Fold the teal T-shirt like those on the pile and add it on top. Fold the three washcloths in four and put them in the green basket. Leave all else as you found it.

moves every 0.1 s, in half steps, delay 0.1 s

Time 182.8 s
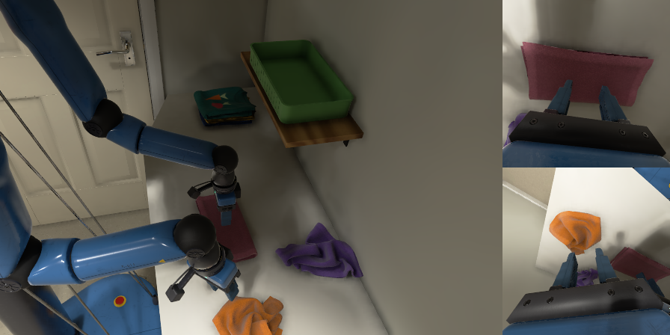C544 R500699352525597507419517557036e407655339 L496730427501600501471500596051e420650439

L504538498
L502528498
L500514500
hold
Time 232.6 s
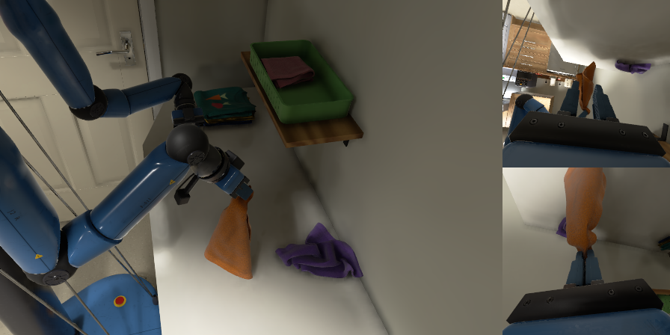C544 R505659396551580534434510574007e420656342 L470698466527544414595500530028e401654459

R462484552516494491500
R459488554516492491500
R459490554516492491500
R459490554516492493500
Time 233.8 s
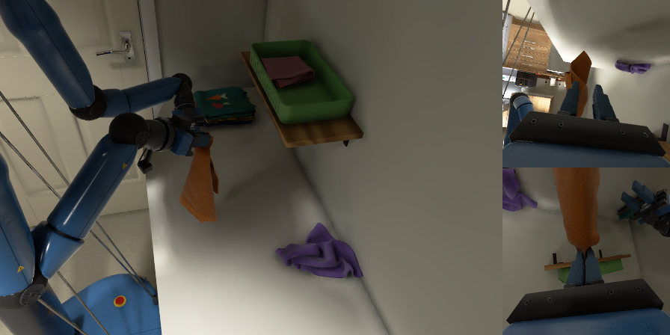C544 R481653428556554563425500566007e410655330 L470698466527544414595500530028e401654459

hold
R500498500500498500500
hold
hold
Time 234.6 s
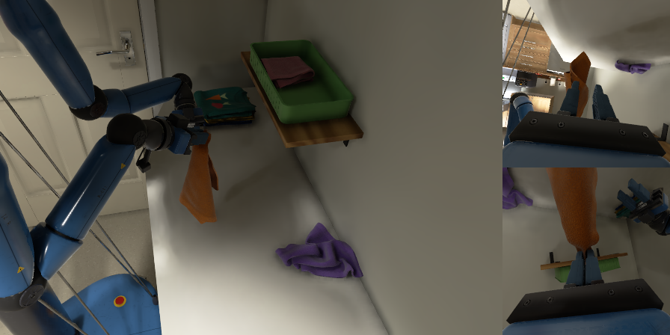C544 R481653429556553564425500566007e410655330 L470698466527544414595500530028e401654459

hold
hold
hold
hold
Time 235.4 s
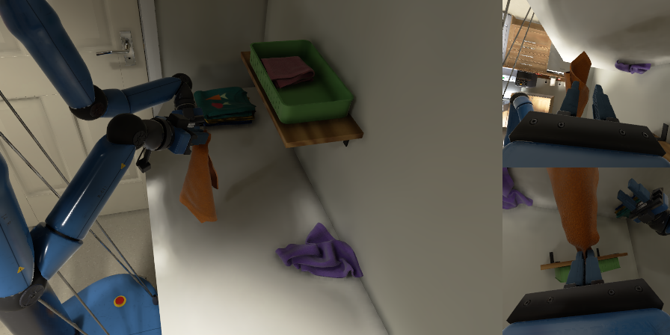C544 R481653429556553564425500566007e410655330 L470698466527544414595500530028e401654459

hold
hold
hold
hold
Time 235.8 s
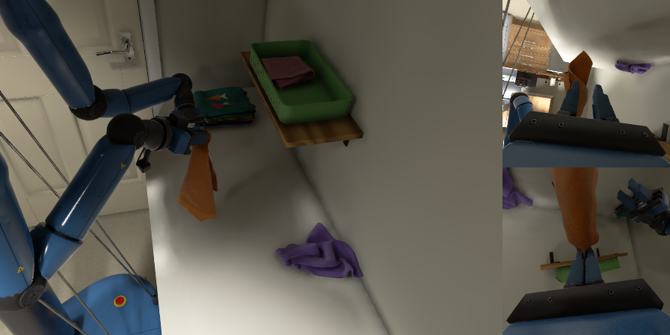C544 R481653429556553564425500566007e410655330 L470698466527544414595500530028e401654459

hold
hold
hold
hold
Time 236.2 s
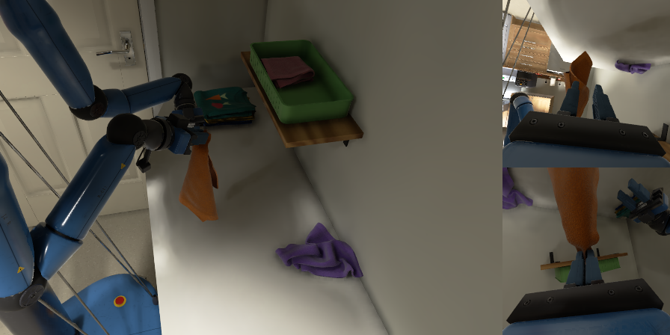C544 R481653429556553564425500566007e410655330 L470698466527544414595500530028e401654459

hold
hold
hold
hold
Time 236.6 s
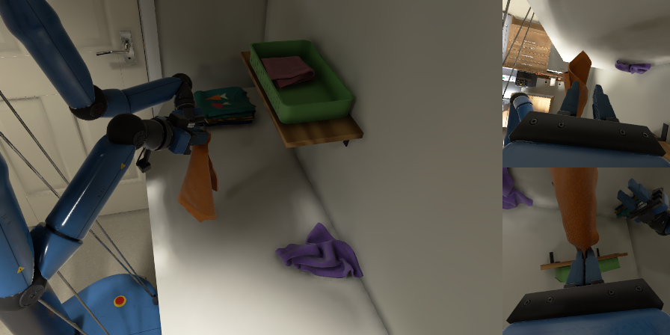C544 R481653429556553564425500566007e410655330 L470698466527544414595500530028e401654459

hold
hold
hold
hold
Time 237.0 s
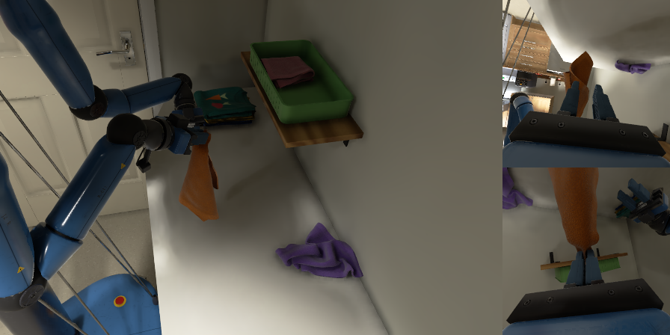C544 R481653429556553564425500566007e410655330 L470698466527544414595500530028e401654459

hold
hold
hold
hold
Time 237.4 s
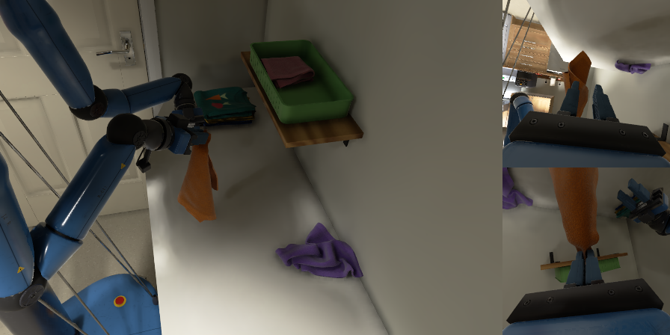C544 R481653429556553564425500566007e410655330 L470698466527544414595500530028e401654459

hold
hold
hold
hold
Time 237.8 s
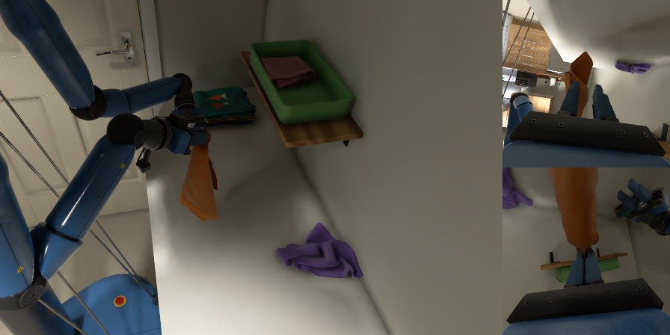C544 R481653429556553564425500566007e410655330 L470698466527544414595500530028e401654459

hold
hold
hold
hold
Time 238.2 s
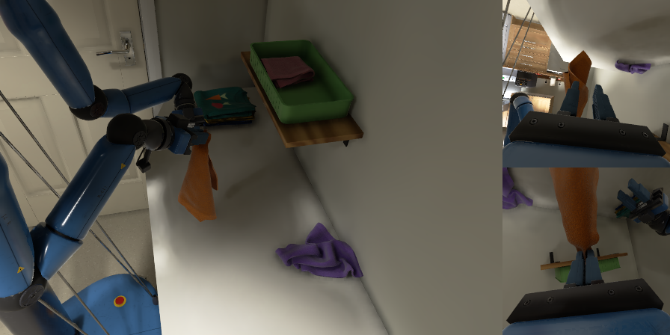C544 R481653429556553564425500566007e410655330 L470698466527544414595500530028e401654459

hold
hold
hold
hold
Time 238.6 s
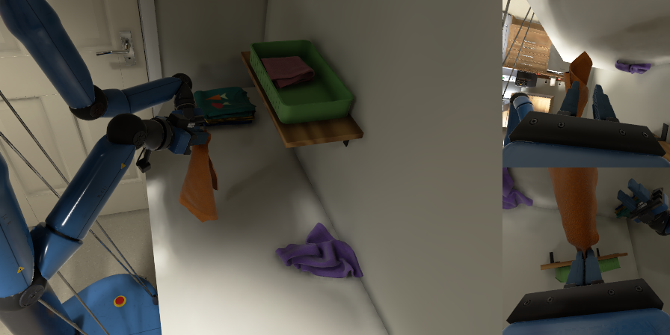C544 R481653429556553564425500566007e410655330 L470698466527544414595500530028e401654459

hold
hold
hold
hold
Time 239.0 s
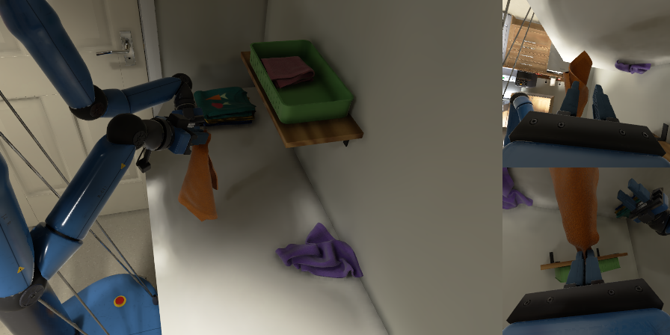C544 R481653429556553564425500566007e410655330 L470698466527544414595500530028e401654459

hold
hold
hold
hold
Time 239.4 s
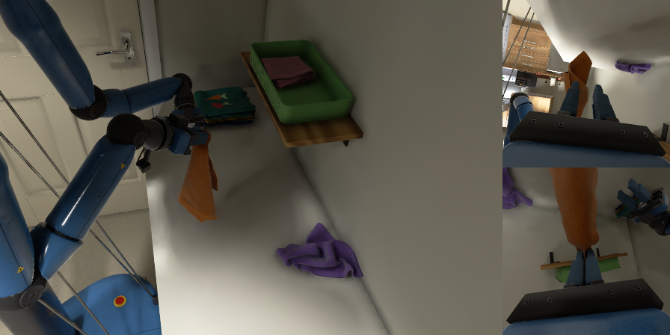C544 R481653429556553564425500566007e410655330 L470698466527544414595500530028e401654459

hold
hold
hold
hold
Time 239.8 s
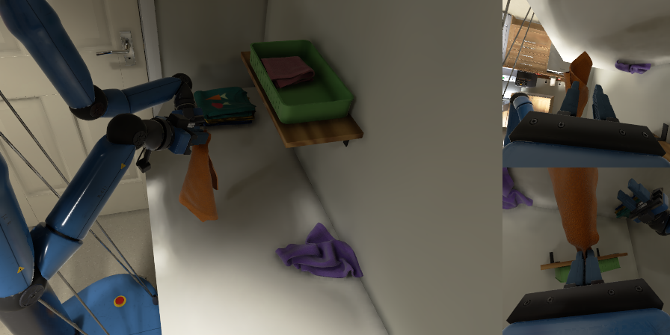C544 R481653429556553564425500566007e410655330 L470698466527544414595500530028e401654459

hold
hold
hold
hold
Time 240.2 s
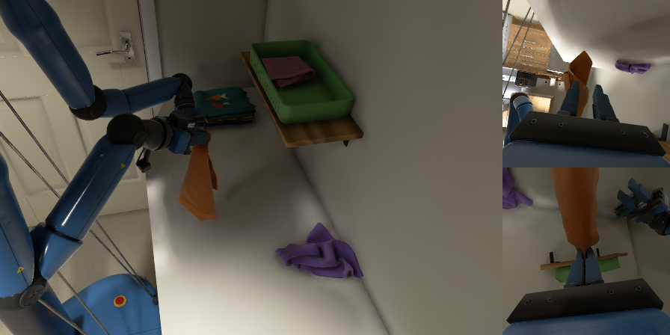C544 R481653429556553564425500566007e410655330 L470698466527544414595500530028e401654459

hold
hold
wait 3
R502500502502496502500
R504500504506490504500
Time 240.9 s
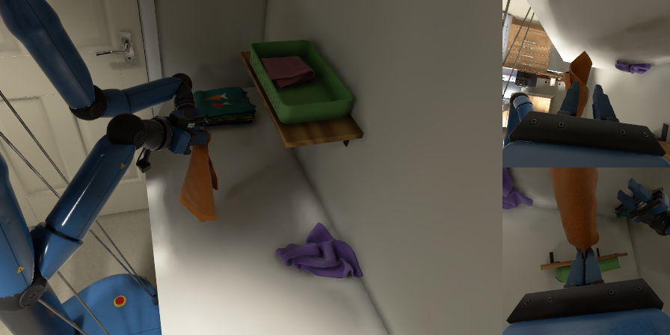C544 R481653429555553564424500565007e410655330 L470698466527544414595500530028e401654459

R508500506508486504500
R510500508510482506500
R510500508512480509500
R510500508512480507500
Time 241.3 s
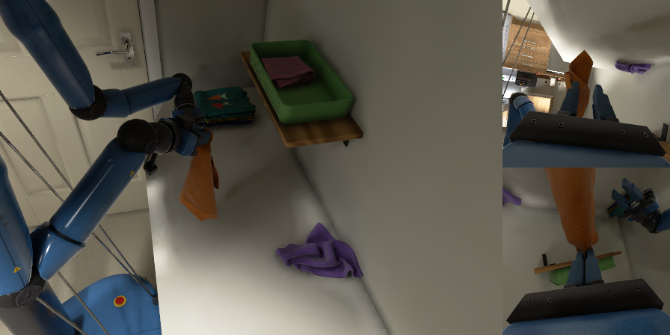C544 R483653430545551573417492556007e409655332 L470698466527544414595500530028e401654459

R510500508512480507500
R508500506512480509500
R508500506512480507500
R508500508510480506500
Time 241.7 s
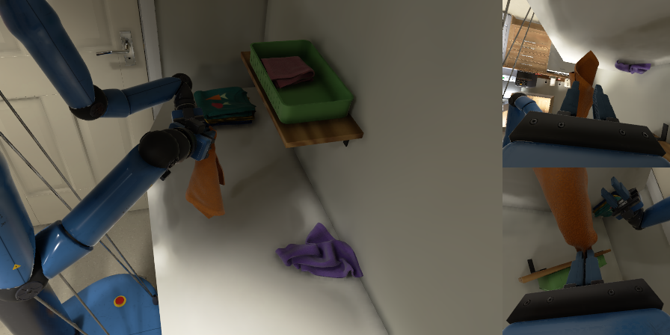C544 R485653432530546583411483541007e411656335 L470698466527544414595500530028e401654459

R510500508510480508500
R510498506512480509500
R508498506512480507500
R508498506512480507500
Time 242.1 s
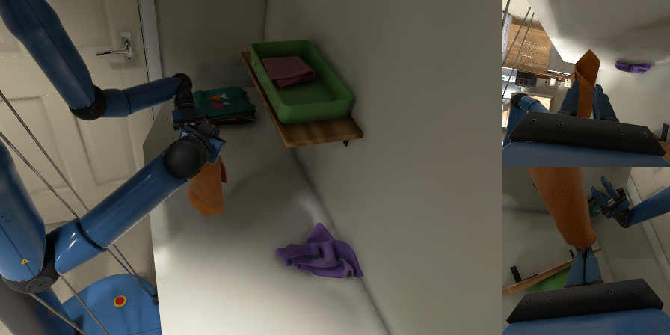C544 R487653434514540591407475526007e416656340 L470698466527544414595500530028e401654459

R510498506510480506500
R508500506510480506500
R508500506512480509500
R510498504512480509500
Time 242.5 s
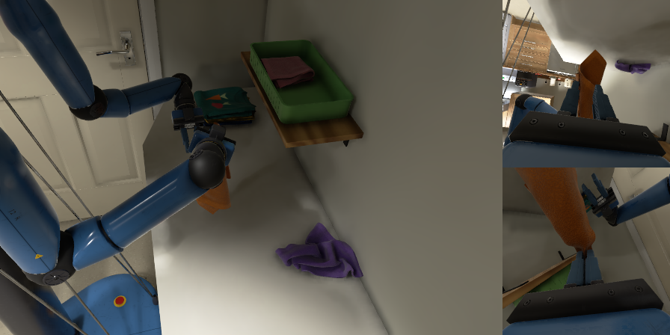C544 R489653435498533594405469509007e424656344 L470698466527544414595500530028e401654459

R508498504510480506500
R508498504510480506500
R506498504508484506500
R504498502506490504500
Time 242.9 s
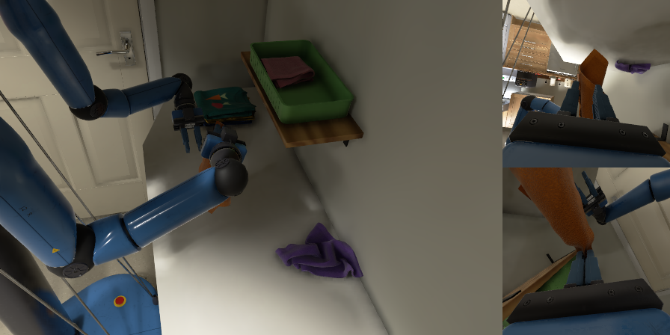C544 R491652436482524595407464492007e431655347 L470698466527544414595500530028e401654459

R502500500504494502500
R500500500
hold
hold
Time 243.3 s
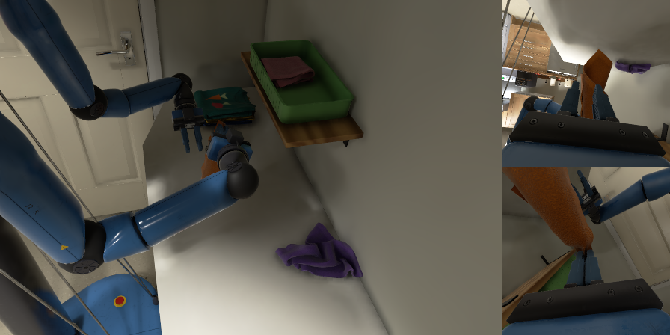C544 R491653436478522595408462487007e433654348 L470698466527544414595500530028e401654459

hold
hold
hold
hold
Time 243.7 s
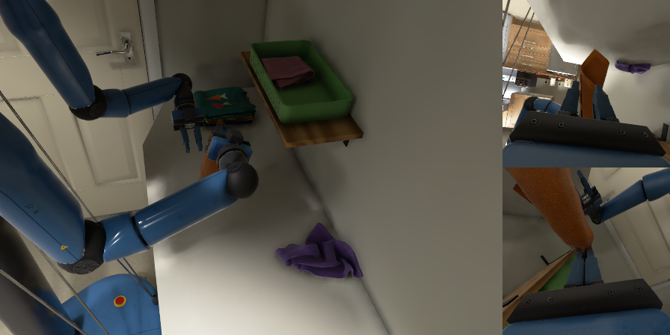C544 R491653437478522595408462488007e433654348 L470698466527544414595500530028e401654459

hold
hold
hold
hold
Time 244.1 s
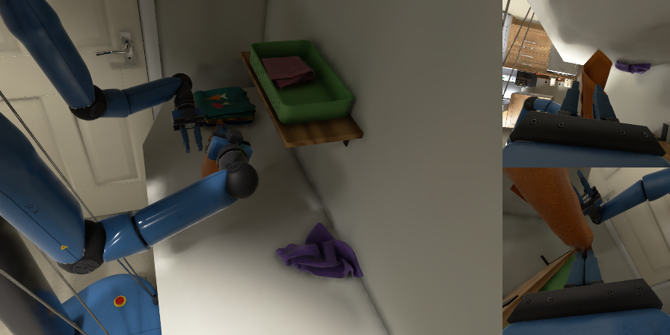C544 R491653437478522595408462488007e433654348 L470698466527544414595500530028e401654459

hold
hold
hold
hold
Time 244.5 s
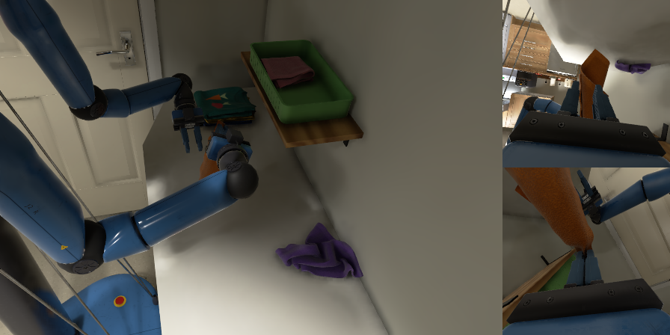C544 R491653437478522595408462488007e433654348 L470698466527544414595500530028e401654459

hold
hold
hold
hold
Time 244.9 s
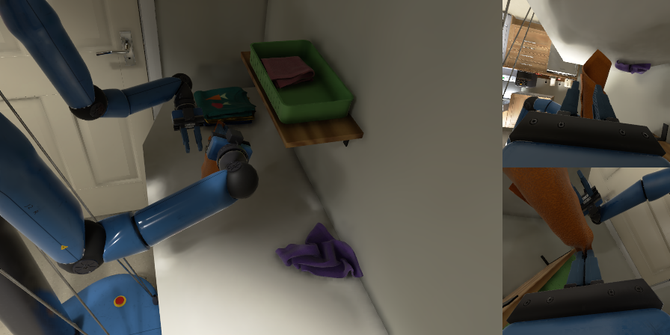C544 R491653437478522595408462488007e433654348 L470698466527544414595500530028e401654459

hold
hold
hold
hold
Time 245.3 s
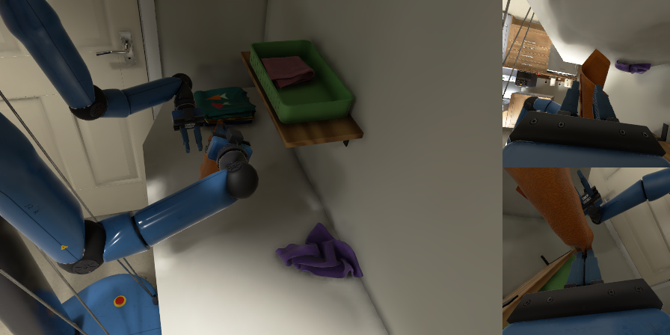C544 R491653437478522595408462488007e433654348 L470698466527544414595500530028e401654459

hold
hold
hold
hold
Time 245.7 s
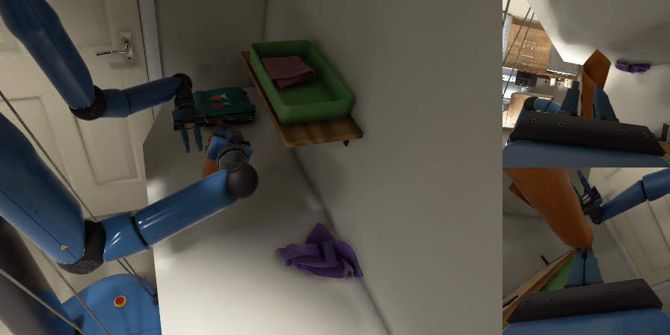C544 R491653437478522595408462488007e433654348 L470698466527544414595500530028e401654459

hold
hold
hold
hold
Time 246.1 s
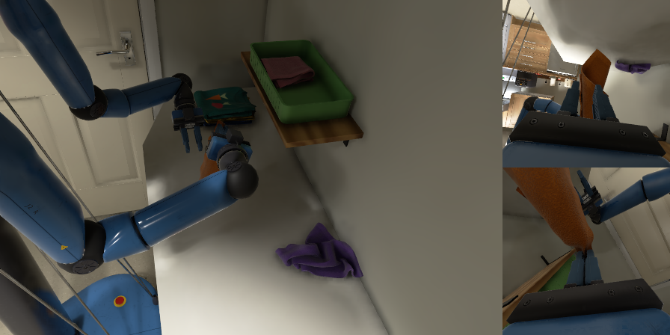C544 R491653437478522595408462488007e433654348 L470698466527544414595500530028e401654459

hold
hold
hold
hold
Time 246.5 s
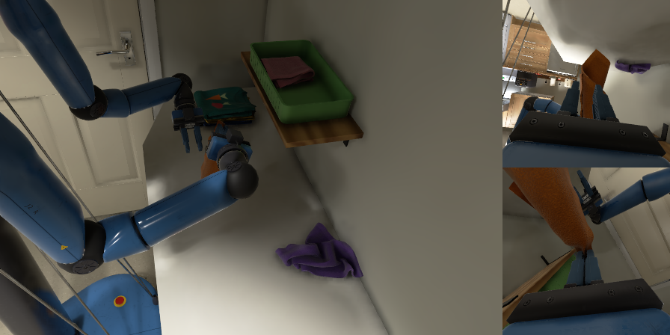C544 R491653437478522595408462488007e433654348 L470698466527544414595500530028e401654459

hold
hold
hold
hold
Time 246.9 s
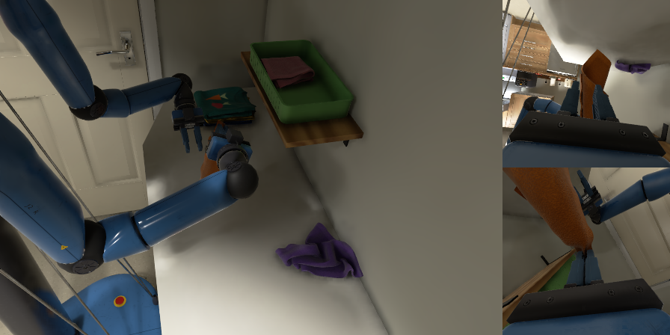C544 R491653437478522595408462488007e433654348 L470698466527544414595500530028e401654459

hold
hold
hold
hold
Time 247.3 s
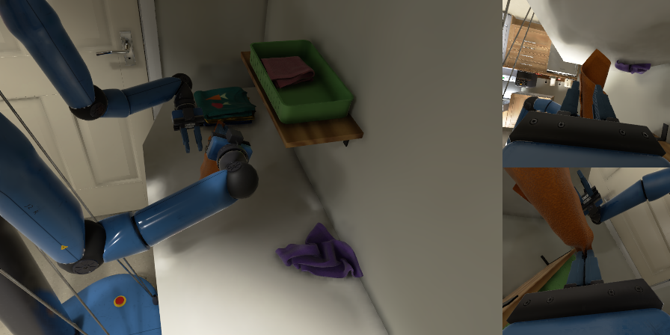C544 R491653437478522595408462488007e433654348 L470698466527544414595500530028e401654459

hold
hold
hold
hold
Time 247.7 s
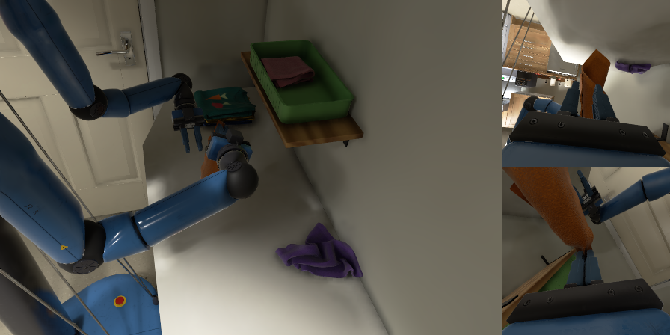C544 R491653437478522595408462488007e433654348 L470698466527544414595500530028e401654459

hold
hold
hold
hold
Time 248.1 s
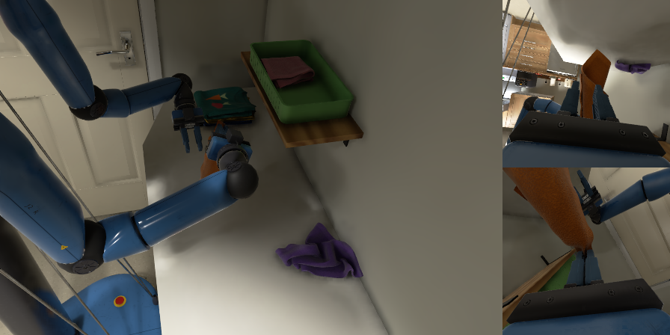C544 R491653437478522595408462488007e433654348 L470698466527544414595500530028e401654459

hold
hold
hold
hold
hold
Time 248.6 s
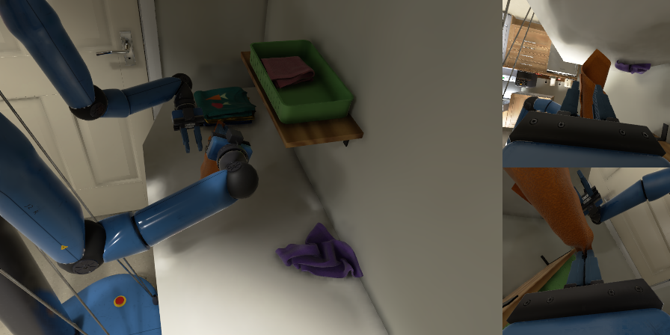C544 R491653437478522595408462488007e433654348 L470698466527544414595500530028e401654459

hold
hold
hold
L502494492498500500500
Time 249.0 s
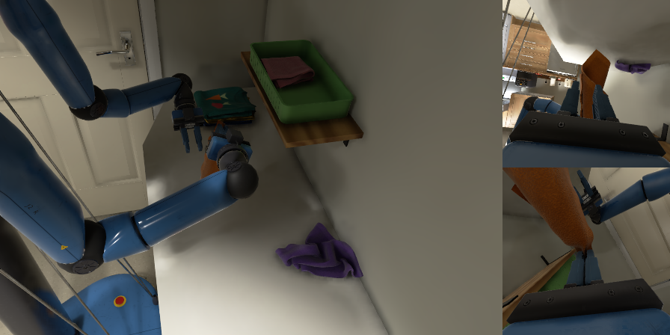C544 R491653437478522595408462488007e433654348 L470698466527544414595500530028e401654459

L505488482494500502497
L505484472490500502500
L508478464486502499500
L510476462484502501500
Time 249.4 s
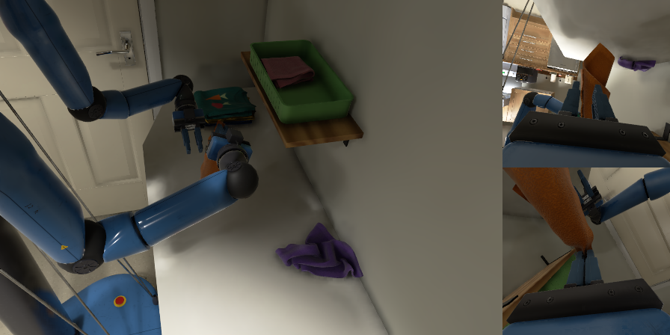C544 R491653437478522595408462488007e433654348 L471695460527537411595503530025e401654457

L510476462484500501500
L508478462486500501500
L508478462486500501500
L510480462486500501500
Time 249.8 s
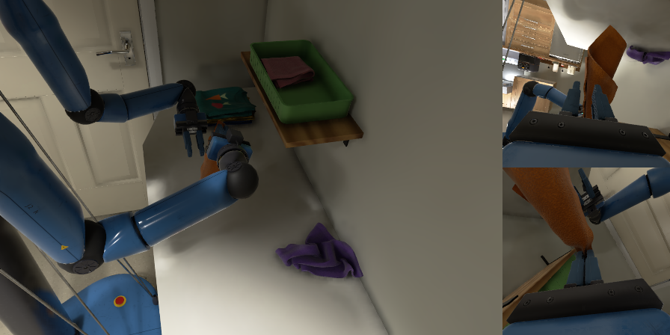C544 R491653437478522595408462488007e433654348 L473690452526528407595508529025e400655455

L510482460488500501500
L510486460490498502500
L510490460490498502500
L509492468492500500500
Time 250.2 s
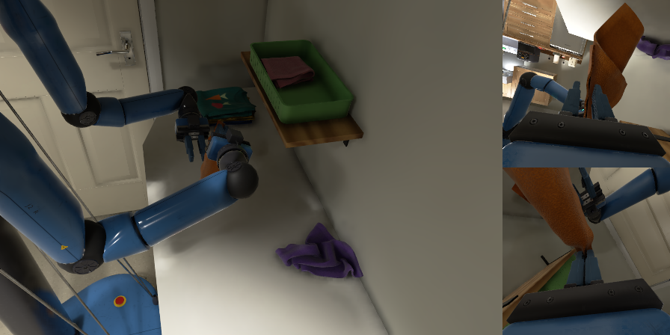C544 R491653436478522595408462488007e433654348 L476686442526519405595512529025e398655452

L507492478494500500500
L502496490
hold
hold
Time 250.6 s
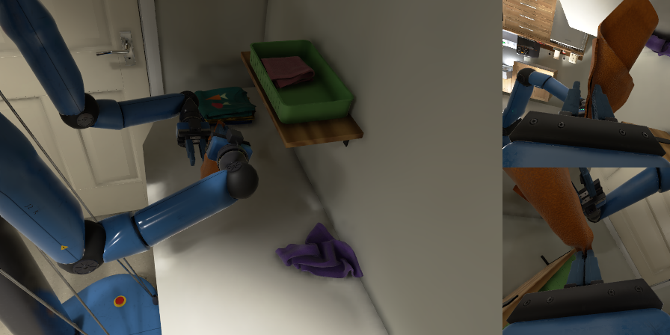C544 R491653437478522595408462488007e433654348 L477686440526517405595512528025e398655451

hold
L500500496
L502500492
L505500486500498500500
L507500484
